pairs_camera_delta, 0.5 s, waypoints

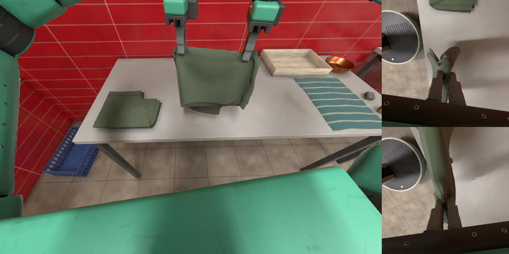R 163 -214 390, 0 58 81, 20 -80 57, 8. L -28 -247 412, 0 58 82, 20 -80 56, 11. Base. Head -9 54. Camera 550, 0 -58 -82

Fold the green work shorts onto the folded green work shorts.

R: position x=+0 y=+0 z=+0 rotation rx=+0.0 ry=+0.1 rz=+0.0 grip=-3 | L: position x=+0 y=+0 z=+0 grip=-5 | base forward=-12 left=+136 turn_left=-3.5 | head pan=+0.1 tilt=+0.0
